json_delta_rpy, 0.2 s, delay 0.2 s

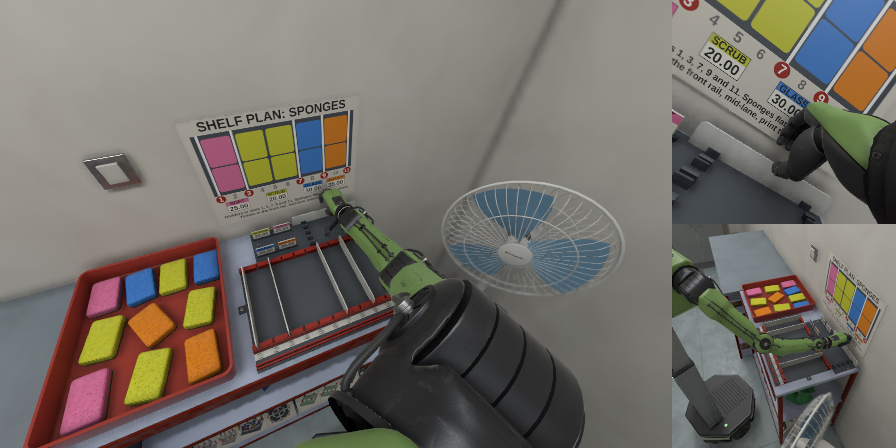R 610 -580 69, 56 -26 -79, 71 -34 61, 26, tips 15 26 124, 24 67 125, 6 68 126, -10 40 66. Base. Head -49 46. Camera 103 -61 716, 46 -52 -72, -75 -66 0

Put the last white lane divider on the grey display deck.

{"arm": {"position": {"x": 1.5, "y": -0.4, "z": -10.8}, "rotation": {"roll": -0.4, "pitch": -0.3, "yaw": 0.0}}}
